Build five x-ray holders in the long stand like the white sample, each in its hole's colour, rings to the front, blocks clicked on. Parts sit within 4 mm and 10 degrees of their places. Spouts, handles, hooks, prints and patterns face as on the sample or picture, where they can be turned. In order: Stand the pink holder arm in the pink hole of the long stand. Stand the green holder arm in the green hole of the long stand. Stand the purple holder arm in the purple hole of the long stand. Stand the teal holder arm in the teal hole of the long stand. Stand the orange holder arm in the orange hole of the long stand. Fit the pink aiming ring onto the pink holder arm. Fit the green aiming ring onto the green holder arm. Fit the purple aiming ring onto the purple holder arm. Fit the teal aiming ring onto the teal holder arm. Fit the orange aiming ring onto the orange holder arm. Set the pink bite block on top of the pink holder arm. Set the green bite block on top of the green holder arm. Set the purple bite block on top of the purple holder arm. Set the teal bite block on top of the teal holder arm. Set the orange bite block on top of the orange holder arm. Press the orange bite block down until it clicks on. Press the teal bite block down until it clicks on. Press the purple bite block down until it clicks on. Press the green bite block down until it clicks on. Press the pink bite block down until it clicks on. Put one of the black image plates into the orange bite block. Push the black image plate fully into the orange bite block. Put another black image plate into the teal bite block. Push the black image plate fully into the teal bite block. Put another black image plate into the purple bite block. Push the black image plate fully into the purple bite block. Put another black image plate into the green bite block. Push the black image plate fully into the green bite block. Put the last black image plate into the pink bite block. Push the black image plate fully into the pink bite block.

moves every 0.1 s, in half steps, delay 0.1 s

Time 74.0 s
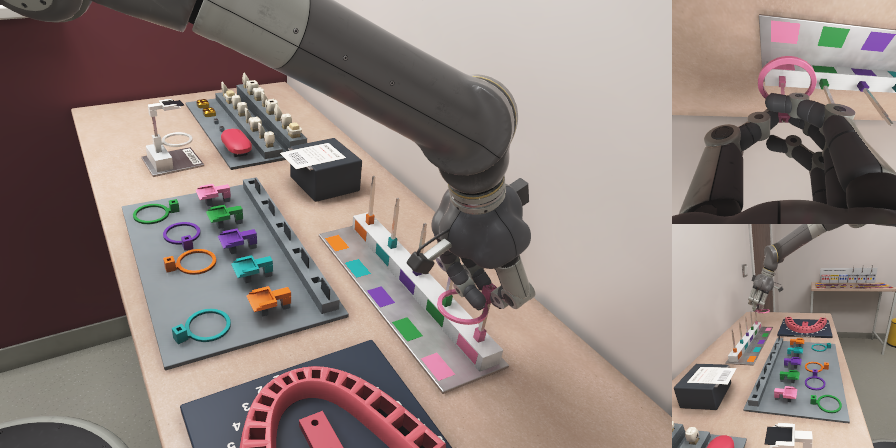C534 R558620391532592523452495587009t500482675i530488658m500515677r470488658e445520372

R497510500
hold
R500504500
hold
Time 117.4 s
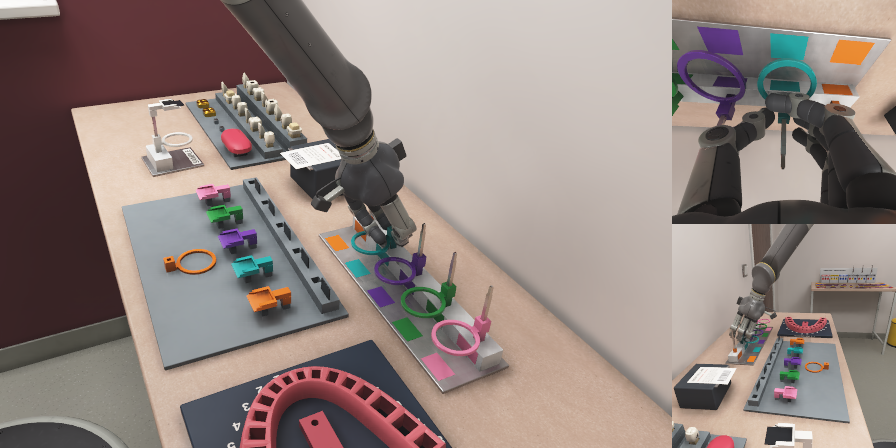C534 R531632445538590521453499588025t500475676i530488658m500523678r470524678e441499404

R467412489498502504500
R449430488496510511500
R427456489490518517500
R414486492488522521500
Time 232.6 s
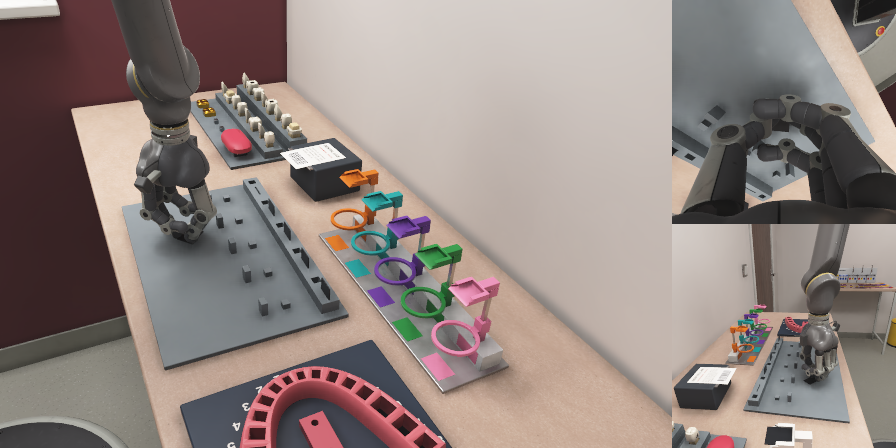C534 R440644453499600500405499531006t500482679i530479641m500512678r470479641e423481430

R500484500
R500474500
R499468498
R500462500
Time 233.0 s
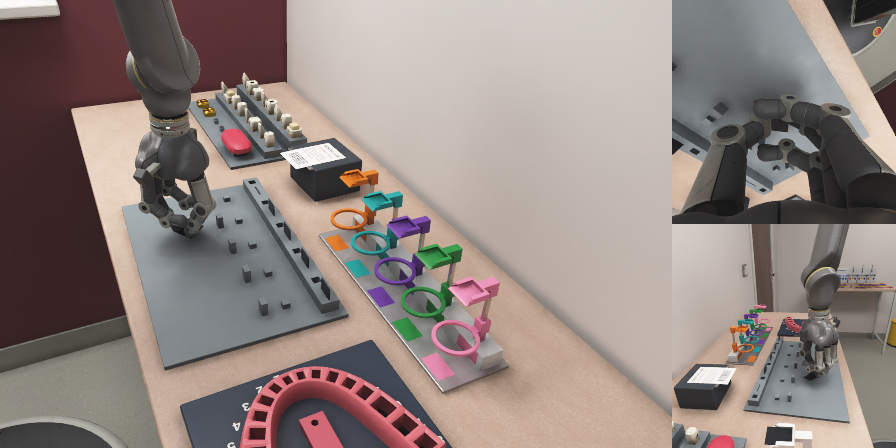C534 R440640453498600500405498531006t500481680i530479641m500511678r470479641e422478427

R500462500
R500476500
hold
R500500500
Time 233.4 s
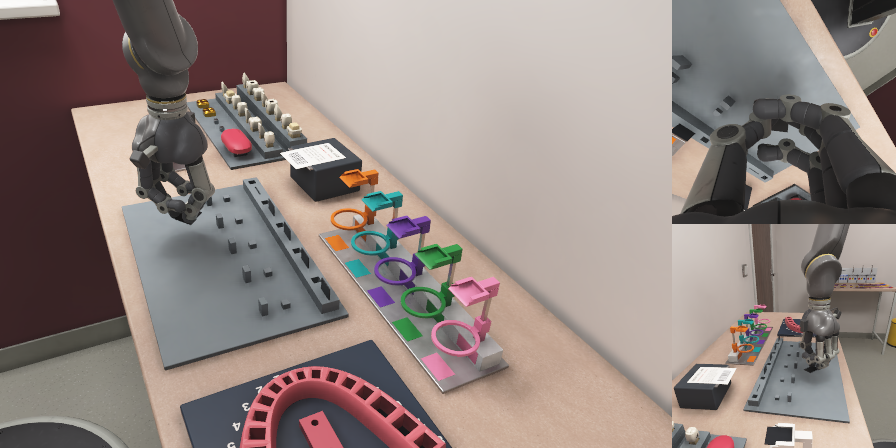C534 R440633453498600501405498531006t500481680i530479641m500510678r470479641e419473423

hold
Rt500509494i500506510m500500501
Rt500514490i500513514
Rt500515489i500515515
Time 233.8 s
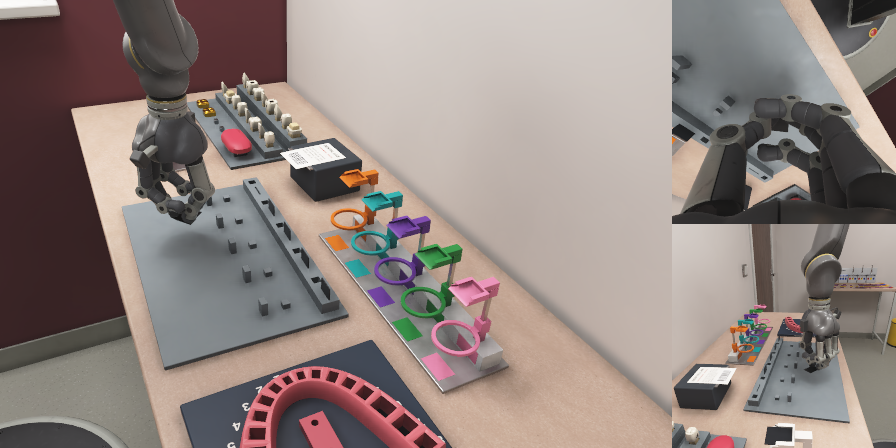C534 R440633453498600500405498531007t500483678i530481646m500513679r470479641e419473423

Rt500516487i500517514m500494497
Rt500514490i500518512m500486493
Rt500511495i500519511m500483493
Rt500505503i500520510
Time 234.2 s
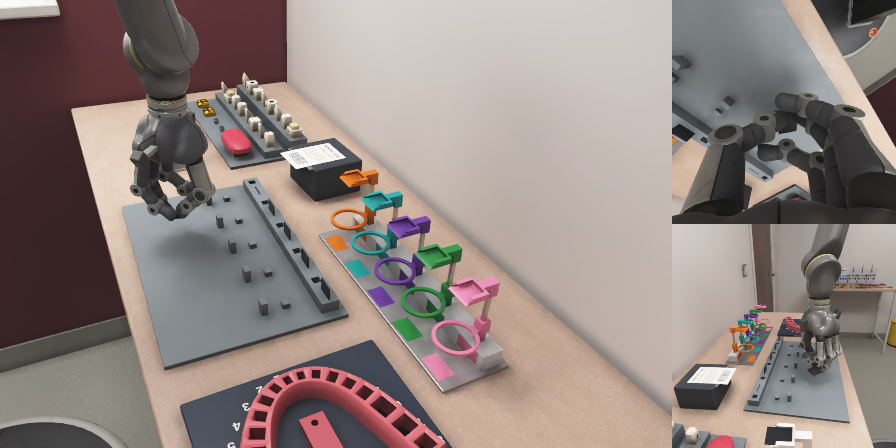C534 R440633453498600500405498531007t500493669i530501663m500523682r470479641e419473423

Rt500502507i500521509
Rt500503506i500522508
hold
hold
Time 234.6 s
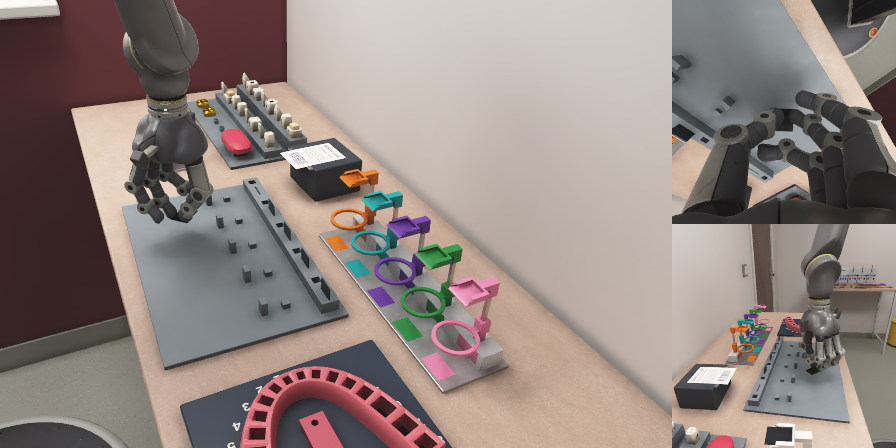C534 R440633453498600500405498531006t500487679i530526674m500517680r470479641e419473423

Rt500500494i500518503m500491497
Rt500493494i500520503m500486495
Rt500488495m500482493
Rt500494493m500480491
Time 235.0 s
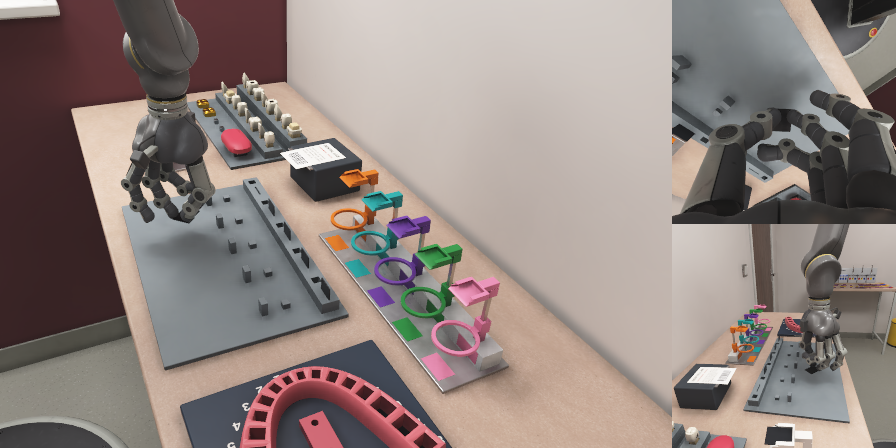C534 R440633453498600500405498531007t500482676i530545678m500512679r470479641e419473423

Rt500505493m500483491
Rt500516494m500489494
Rm500495497
hold
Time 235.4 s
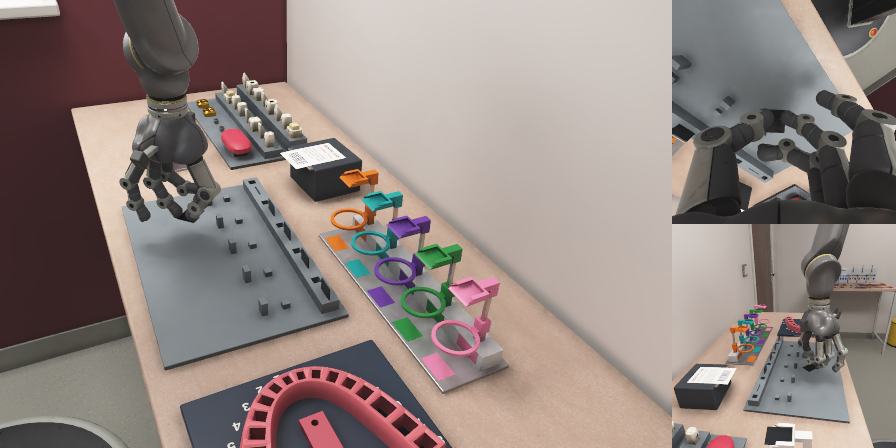C534 R440633453498600500405498531008t500475674i530550678m500507676r470479641e419473423

hold
R510472503e487484490
R520444507500502500500e478468474
R536430505501510502500e478468464
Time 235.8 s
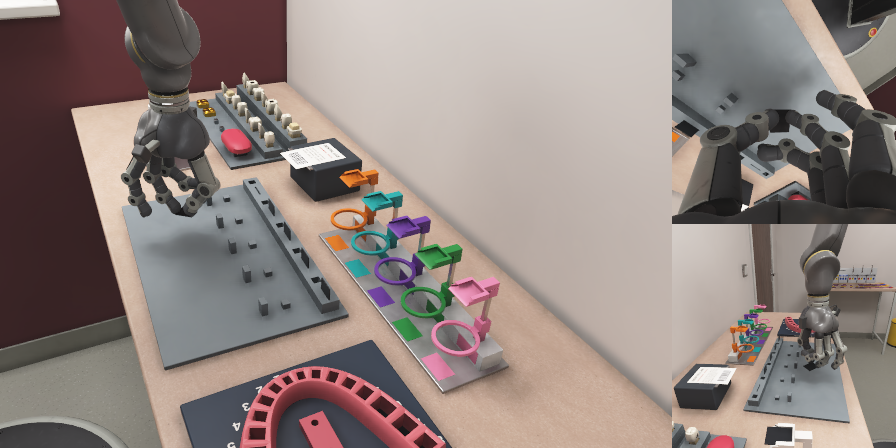C534 R441629454498600500405498532008t500481673i530550678m500512678r470479641e418472422

R551434502501518502500e484476465
R564452500500524503500
R571474495500530503500
R571488492500534503500
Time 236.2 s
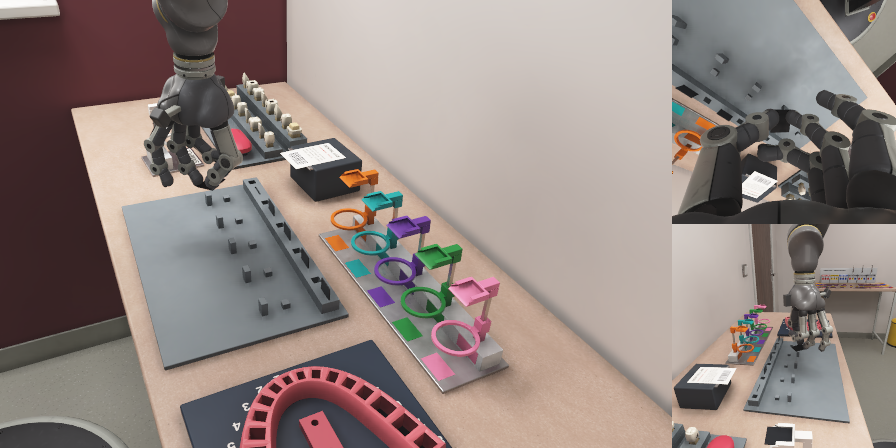C534 R453617454497600501411497545008t500481673i530550678m500513678r470479641e414466415

R570492490498536501500
R567494490500534500500
R569492489500534500500
R569492489500534500500
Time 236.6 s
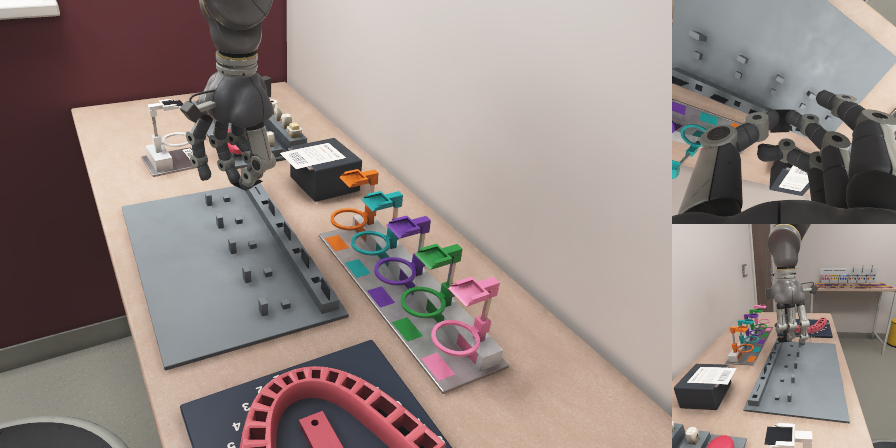C534 R469615452496600502426496567008t500481673i530550678m500513678r470479641e419470413

R570492490500534500500
R570494490498534501500
R570494493498532501500
R568496502500524500500
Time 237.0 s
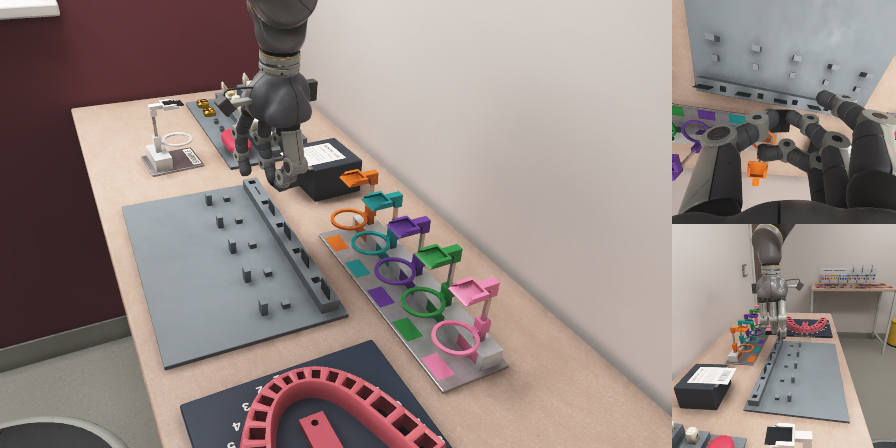C534 R482614451495600502444496583008t500481673i530550678m500513678r470479641e424476413

R564496512500516500500
R551498515500508500500
R536500515
R522500509
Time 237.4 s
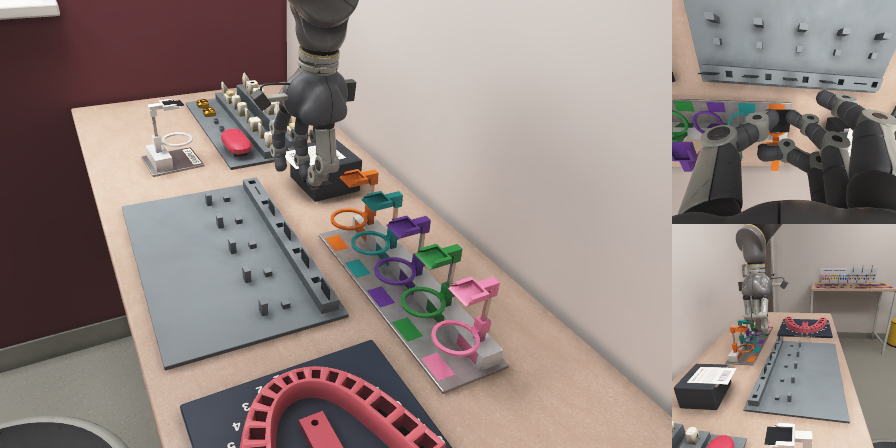C534 R497613453495600502456495590008t500481673i530550678m500513678r470479641e430483415

R511498504
R505498504500500497500
R501500502
hold
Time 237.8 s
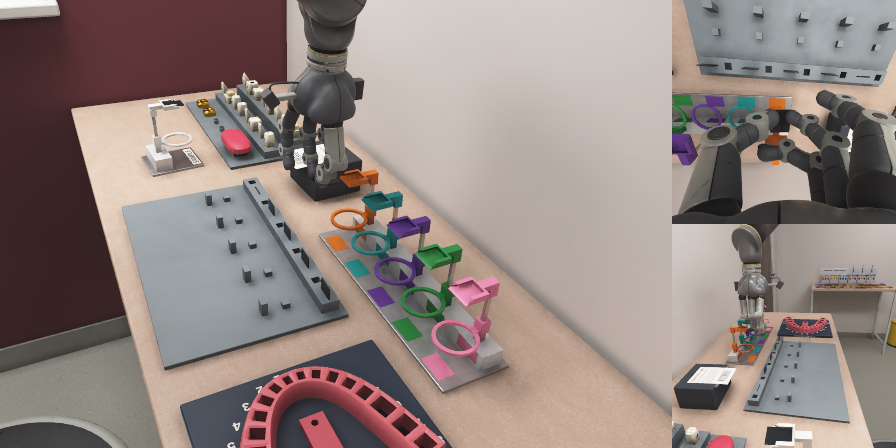C534 R499613454496600503456496590008t500481673i530550678m500513678r470479641e431485416

hold
R502500496502504499500
R504500495504508499500
R504500495
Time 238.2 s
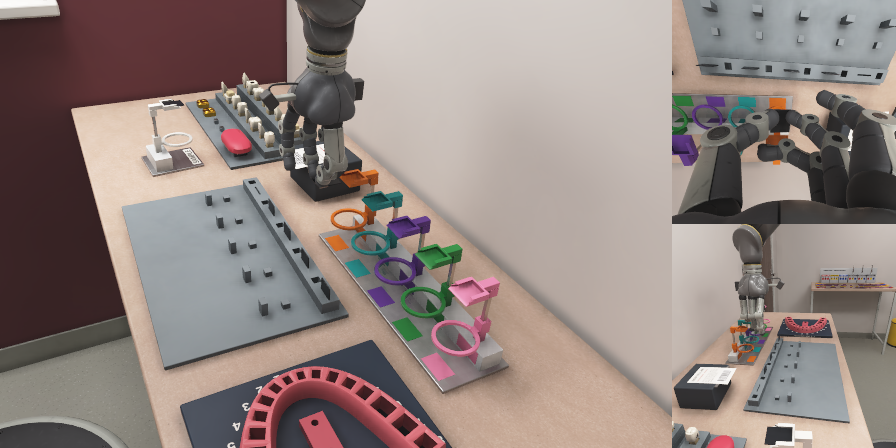C534 R499613454496600503457495590008t500481673i530550678m500513678r470479641e431485416

R505500496502504499500
hold
hold
hold
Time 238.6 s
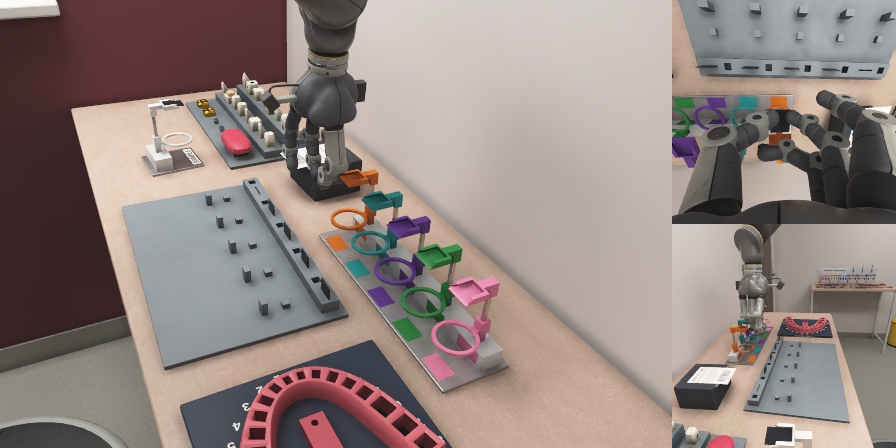C534 R500613453497600505460494591008t500481673i530550678m500513678r470479641e431485415

R504500502
R510502503
R514502505
R515502506
R513500508
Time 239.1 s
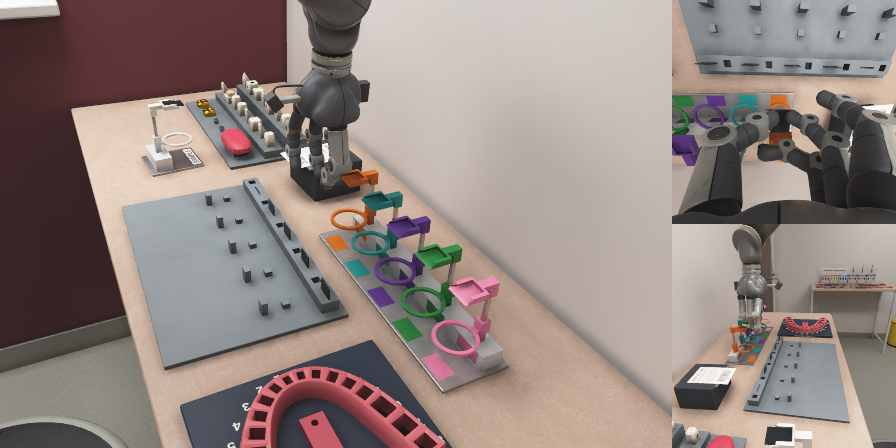C534 R502613454497600505460494591008t500481673i530550678m500513678r470479641e432486415

R512500506
R512498506
R511498504501500502500
R511500504
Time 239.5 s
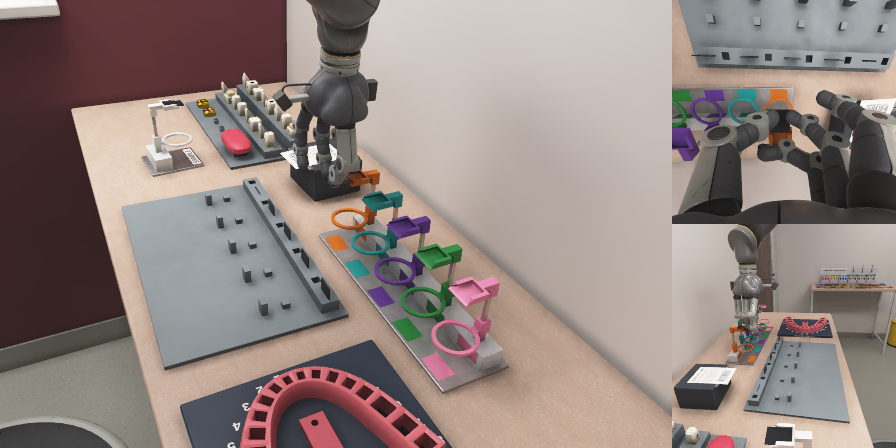C534 R505613455497600505460494591008t500481673i530550678m500513678r470479641e434489416

R511500504
R509500506
R509498506
R507500502
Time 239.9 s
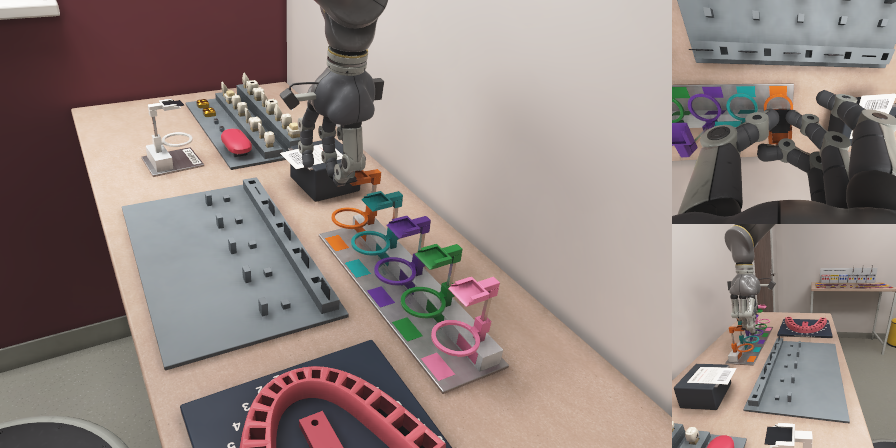C534 R507613457496600505460493591008t500481673i530550678m500513678r470479641e435491417

hold
R500500500
hold
Rt500489500i500488500m500512500
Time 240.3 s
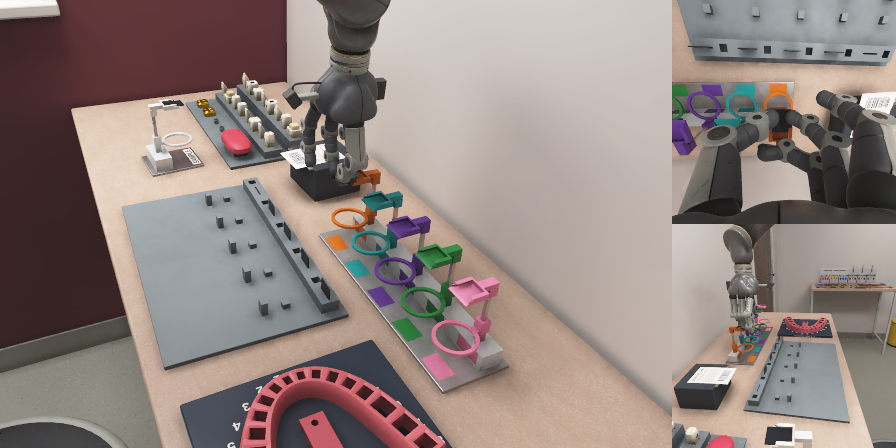C534 R508613457496600505460494591008t500481673i530550678m500513678r470479641e435491417

Rt500481500m500511498
Rt500477499
Rt500487501m500514500
Rt500498502m500510501
